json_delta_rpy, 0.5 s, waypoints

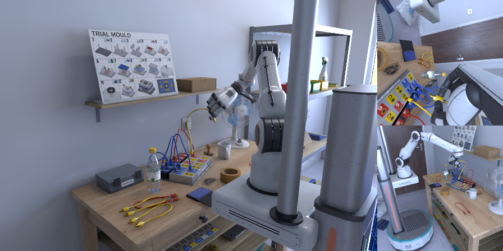R 570 -304 305, 62 23 -75, -33 94 2, 2, tips 26 47 155, 27 77 156, 9 64 89, -15 62 79, -32 60 72. Base. Camera -325 842 641, 65 -71 -25, -74 -68 0

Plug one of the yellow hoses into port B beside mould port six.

{"arm": {"position": {"x": 0.0, "y": 0.0, "z": 0.1}, "grip": 0.00, "thumb": {"thumb_x": 1.9, "thumb_y": 15.4, "thumb_z": -6.9}, "index": {"index_x": 2.4, "index_y": -14.1, "index_z": -8.2}, "middle": {"middle_x": 0.0, "middle_y": 0.0, "middle_z": 0.1}, "ring": {"ring_x": -0.4, "ring_y": 0.2, "ring_z": -0.6}, "little": {"little_x": 0.7, "little_y": -0.1, "little_z": 0.1}}, "base": {"forward": -0.1, "left": 0.1, "turn_left": 0.0}}
